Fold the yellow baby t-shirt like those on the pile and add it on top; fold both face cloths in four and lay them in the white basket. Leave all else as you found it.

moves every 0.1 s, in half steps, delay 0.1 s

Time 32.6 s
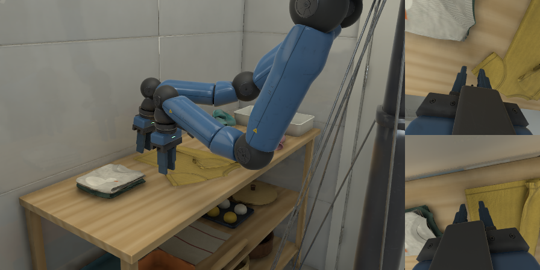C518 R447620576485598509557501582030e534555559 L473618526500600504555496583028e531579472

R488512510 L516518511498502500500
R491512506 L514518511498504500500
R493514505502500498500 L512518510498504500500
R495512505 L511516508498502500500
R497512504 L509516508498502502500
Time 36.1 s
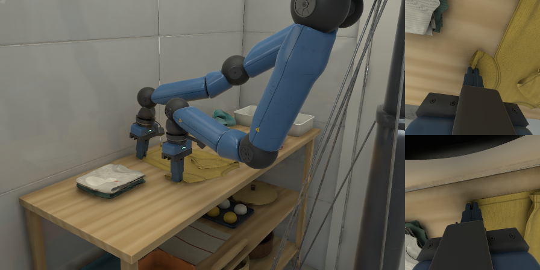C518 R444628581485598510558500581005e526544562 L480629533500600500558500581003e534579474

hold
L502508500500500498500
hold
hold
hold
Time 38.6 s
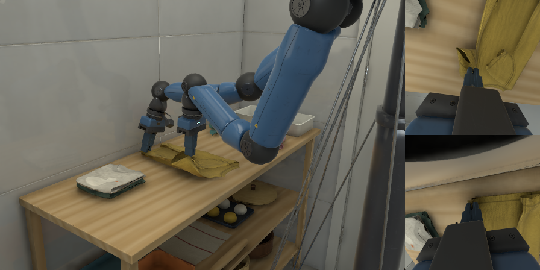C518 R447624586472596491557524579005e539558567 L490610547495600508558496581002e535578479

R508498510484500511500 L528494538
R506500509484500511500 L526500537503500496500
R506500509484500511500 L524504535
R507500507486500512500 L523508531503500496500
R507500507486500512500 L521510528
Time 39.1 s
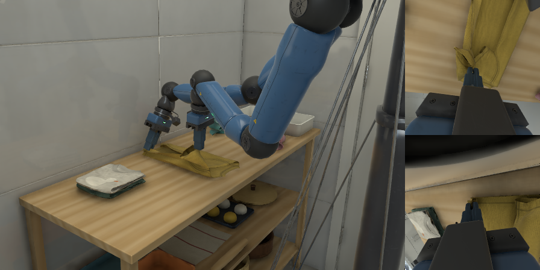C518 R449623589462590477553542574005e544561572 L498610557497599511558493581002e536577484

R505502507486500510500 L520512526500500498500
R505500507488500508500 L518514524500500498500
R505500507490500508500 L518516522501500496500
R505502505491500506500 L516514521
L508508512
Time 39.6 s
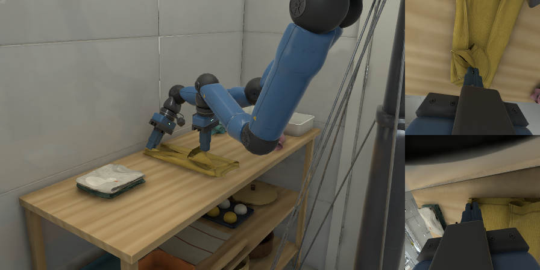C518 R451624591455583467549554568005e548563575 L503614564500599511558491581002e537575488

R500500502498502502500
hold
R500500498500500500500 L500500500
hold
hold
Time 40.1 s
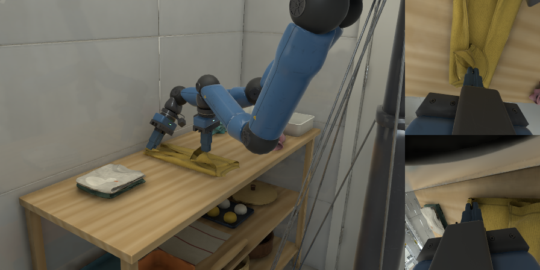C518 R451624591454582465549556567005e548563576 L503614565500599511558491581002e537575489

hold
hold
R500498498
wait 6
R502500500498500502500 L505504505
R502500500495500503500 L510508510498502500500
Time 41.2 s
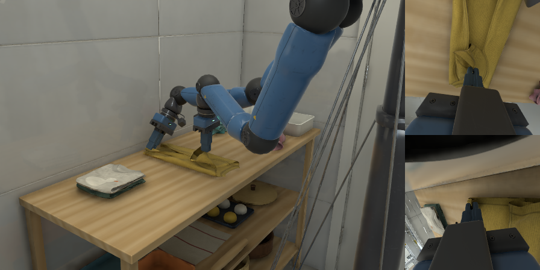C518 R451624591454582465549556567005e548563575 L503614565500599511558491581002e537575489

R502502502495500505500 L514510515498502502500
R502502502493500505500 L515512517498500502500
R502502502493500505500 L515514517496500501500
R502500502493500507500 L515514515
R502500502490500508500 L514514515496500501500
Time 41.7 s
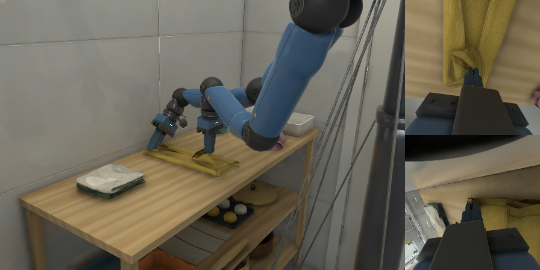C518 R451624591451578461547561564005e549563577 L507618569499600508559494581002e538574492

R501500504488500508500 L512516512496500501500
R501502504491500506500 L510516510496500501500
R502502502493500507500 L508514510496500501500
R502500500493500507500 L507512507
R502500502493500505500 L505512505498500502500
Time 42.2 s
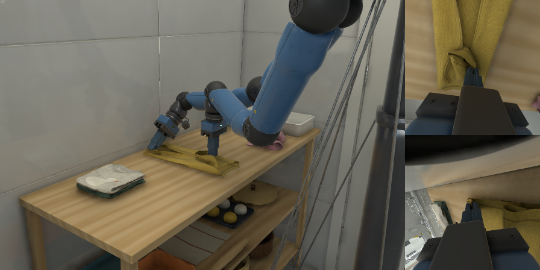C518 R452625592446571455542570558005e550563579 L510622573498600504559498581002e538572496

R502500502493500505500 L504510503
R500500500495500505500 L504506503498500502500
L502504500
R502500500498500500500
hold
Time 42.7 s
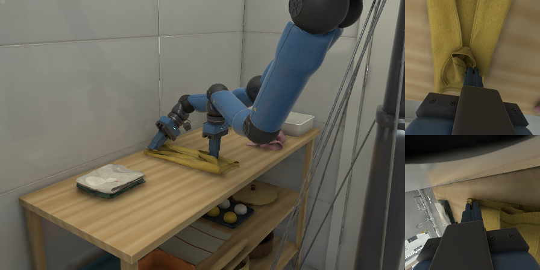C518 R452625592443566451539574555005e550562581 L511624574497600502559500581002e539571497

hold
R500500500
hold
hold
L495500493
L490500488
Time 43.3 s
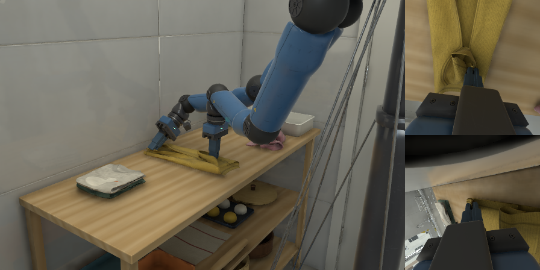C518 R452625593443566451539574554005e550562581 L511624573497600502559500581002e539571497

L490502486
L492502486
L494502491
R500500500500500500505 L497500495500500500510
L498500498500500500507
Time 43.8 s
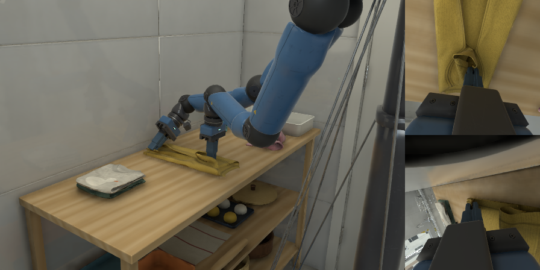C518 R452625593443566451539574554005e550562581 L508625570497600502559500581002e538573494

R500498500
hold
hold
hold
hold
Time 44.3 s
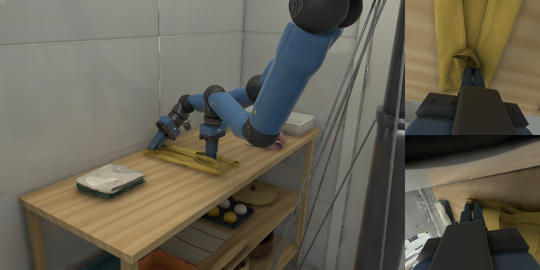C518 R452625593443566451539574554009e550562581 L508625570497600502559500581008e538573494

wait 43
R500500498500500500507 L500498500500500500508
R500498498
hold
hold
hold
hold
R500500500500500500505 L500500500500500500505
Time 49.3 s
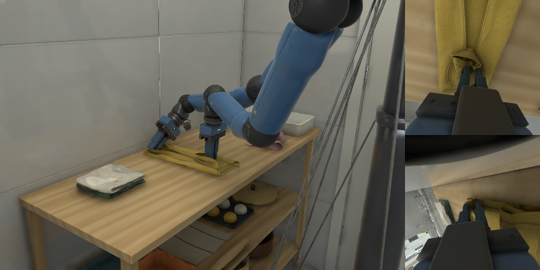C518 R452625592443566451539574554016e550562581 L508625570497600502559500581016e538573494

R500498500
R500498500500500500504 L502498500500500500505
R500496500 L502496500
R500496500502500500504 L502496502500500500504
R500494500 L502494502
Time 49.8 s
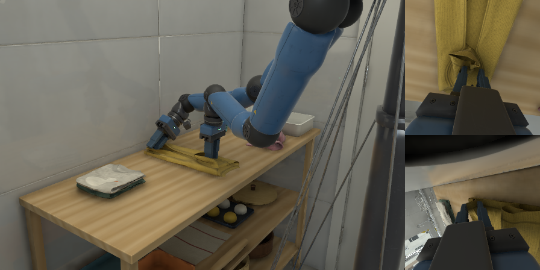C518 R452624592443566451539574554028e550562581 L508624570497600502559500581030e538573494

R500494498 L502492502
R502490500 L502490502
R503488505 L504488503
R507486507 L504484503
R508484510 L504480503
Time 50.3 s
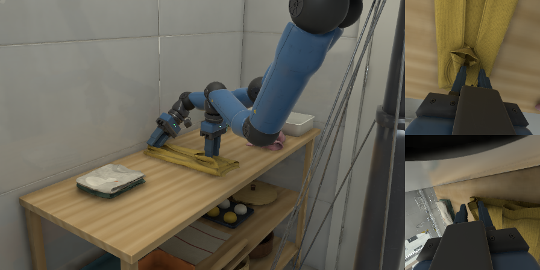C518 R452622593443566451539574555028e551563580 L509622571497600502559500581030e538572495

R510482512 L504478503
R512482512498500500503 L504480503
R514482513 L502480502
R516482513500498500500 L500482502502500500500
R515482515507498495500 L500484500504500499500
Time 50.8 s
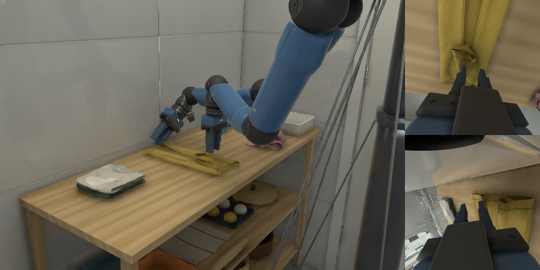C518 R456617596443566451539574554029e554565581 L509616572497600503559500581030e538571496

R515484515512500492500 L499486496507500497500
R517484515514500490500 L495488493509500498500
R519484516514500488500 L494488491509500498500
R521482518514500488500 L494488489509500498500
R525482519514500490500 L492490486509500496500
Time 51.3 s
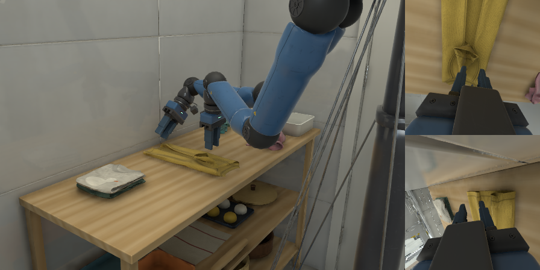C518 R460613601449576459545564562031e556566580 L508613570499600510558493581030e538573493

R527484519514500490500 L491490484509500496500
R529484520514500490500 L487488481509498498500
R530482522514500490500 L488492479509498498500
R532482524514500488500 L486492477509500496500
R532484524514500488500 L486492477509500496500
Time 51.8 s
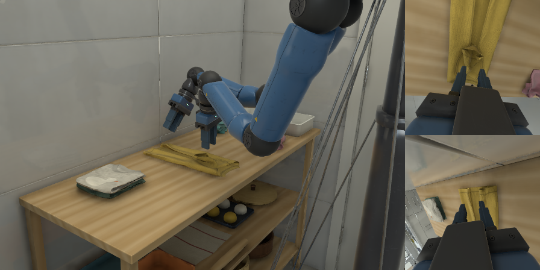C518 R467608606456584468550552569031e558568579 L506610566502598517557485580030e538576487

R532486522514500490500 L484494477507500497500
R522490514509500494500 L490498486504500499500
L497498495
hold
hold
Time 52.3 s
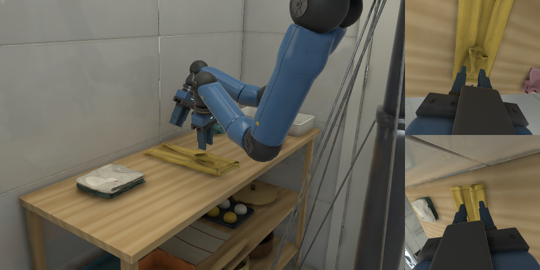C518 R474605611462589477553542574031e560569579 L503609562504597523557479579030e537578482

hold
hold
L492502499500504498496
L483504495500510498492
L479506494500512498500
L480508496500512498491
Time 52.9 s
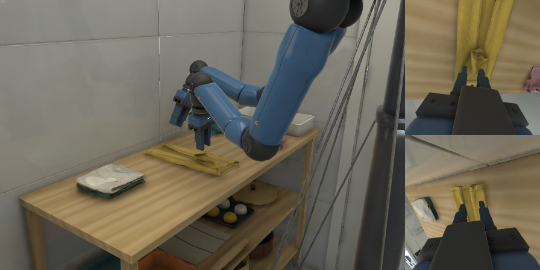C518 R474605611462589477553542574031e560569579 L500610561506597523561478577021e536578483

L482508497500512498500
L482508497500512498496
L482510497500512498500
L482510497500512498496
L484510497500514498500
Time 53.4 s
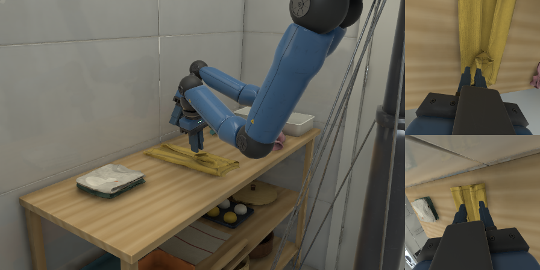C518 R474605611462589477553542574031e560569579 L495612560511597522568477569008e533576483

L484512499500516498492
L486514499501516496500
L489516502501516496500
L491518502500514498500
L493522503500514498500
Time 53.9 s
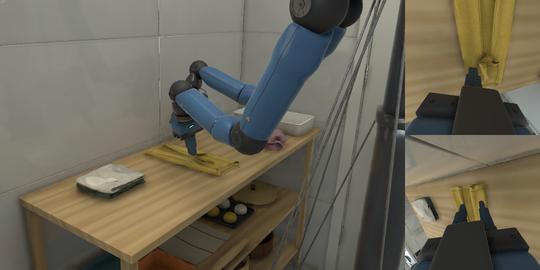C518 R474605611462589477553542574031e560569579 L492616560517596520577474558000e529575485

L495526505498514498500
L497528507496512499500
L499524508496512499500
L503516507498512500500
L511508508
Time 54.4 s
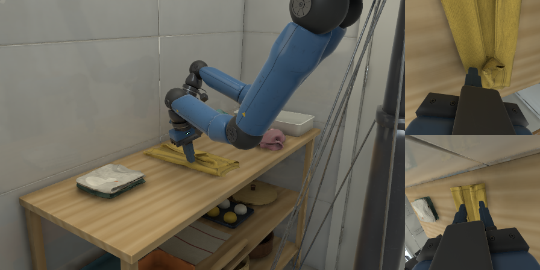C518 R474605611462589477553542574031e560569579 L490623562521597516583474549000e527572489

L518504512500502500500
L526500515
L531498520
L531500520
L531500520
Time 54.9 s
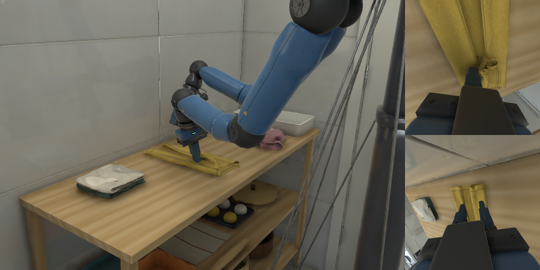C518 R474605611462589477553542574031e560569579 L497624566521597515584474547000e528572490

L533502518
L535500521
L533500520
L535500521
L537500521
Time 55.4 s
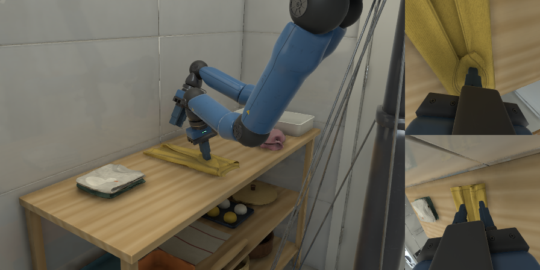C518 R474605611462589477553542574031e560569579 L506625572521597515584474547000e531572493

L537498521
L532498516
L526498513
L521490510
L517482507
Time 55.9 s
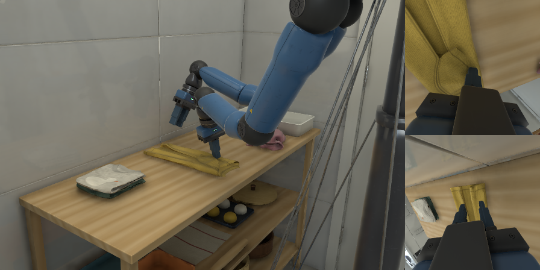C518 R474605611462589477553542574031e560569579 L514624577521597515584474547000e535572495

L512480502500498500500
L510480500502496500500
L507480495504494499500
L503482493506490499500
L500482490506488501500
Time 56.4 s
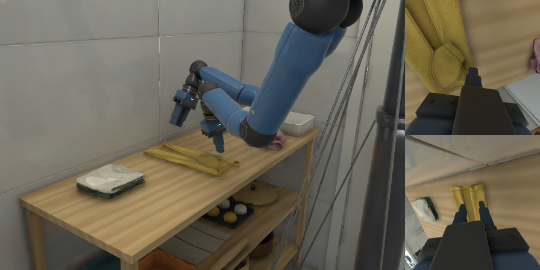C518 R474605611462589477553542574031e560569579 L517619577521596518582473550000e536572494

L498484487506490501500
L497486485506490501500
L497486485506490501500
L495486485504490501500
L493486482504490501500
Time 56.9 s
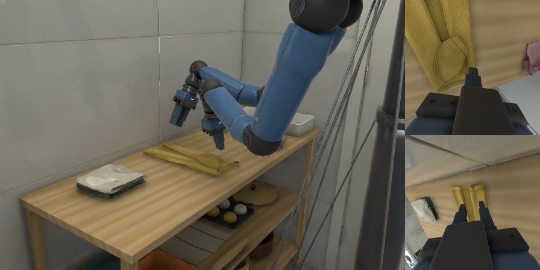C518 R474605611462589477553542574031e560569579 L516615573517595526577471556000e538576487

L492486480506492501500
L492486480504492501500
L496492487
hold
L500500500
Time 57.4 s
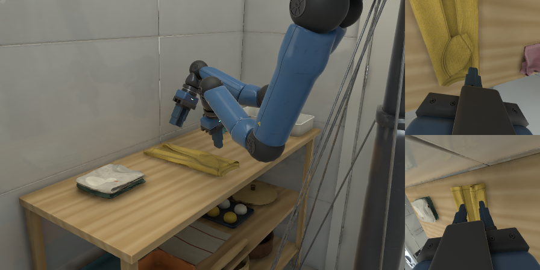C518 R474605611462589477553542574031e560569579 L515612569515594530574470560000e539578483

hold
B500500499
B500497489
B501491472
B501485456
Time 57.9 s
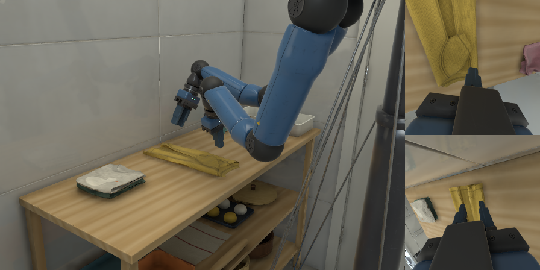C518 R476605614461590478555541573031e561569579 L516612571516594529575469558000e540578484

L505500507500500500500 B501482450
B501484453
L502500500 B501489466
B501496485
hold
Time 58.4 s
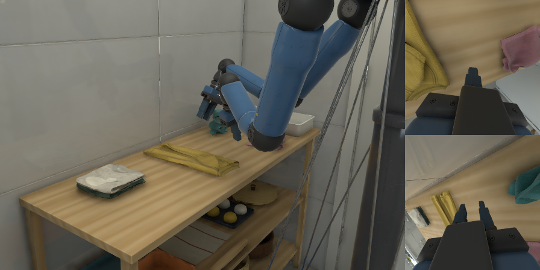C518 R501606640458589483565543563031e579569591 L534612591520594526583470546000e542578500

hold
hold
hold
hold
hold
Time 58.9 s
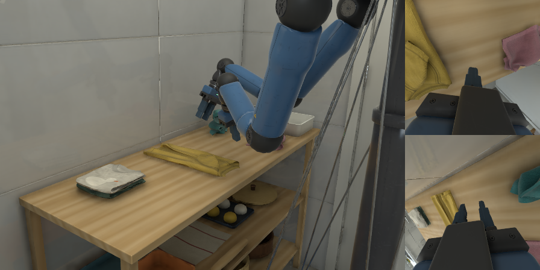C518 R500605638458589484565542563031e579569591 L533612589520594527583469546000e542578500

hold
hold
hold
R507500495504494499500 L494500489499504504500
R514502490508488499500 L488500477499508506510
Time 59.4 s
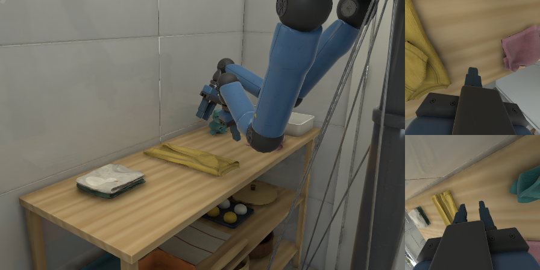C518 R500605638458590484565541564031e579569591 L532612589520594527583469546000e542578500

R515502485510486500500 L485500471501510506507
R513500482510486500500 L485498471501512508508
R513502482511484498500 L485500471499512508500
R513502482513484498500 L483500470501512508505
R513504482512484500500 L483500470501512508500
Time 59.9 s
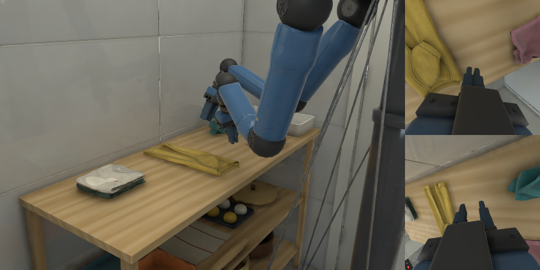C518 R504606634461591488555534576031e581572587 L528612582516596525590475537009e542580495

R516504481512484500500 L484500468499512508500
R516504479513482498500 L484500468498514510500
R517502477513482498500 L484500468500514510504
R517504475514480499500 L482500466500516510500
R517504473516478499500 L482500466500516510503
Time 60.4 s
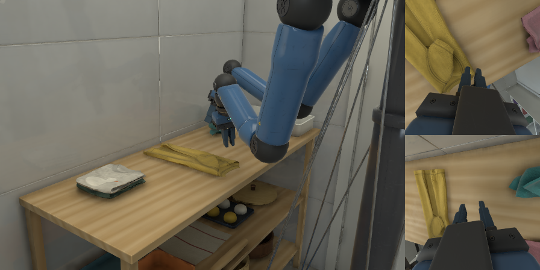C518 R508607628463593493542523588031e585576581 L524612573511597523595484525013e543582490

R517504473517478497500 L482502464500516512500
R518506469517478497503 L482500466500516512504
R518506467516476499500 L482500466500518512500
R518506467516474499500 L482502466500520512503
R519506465519474497500 L486502467497520514500
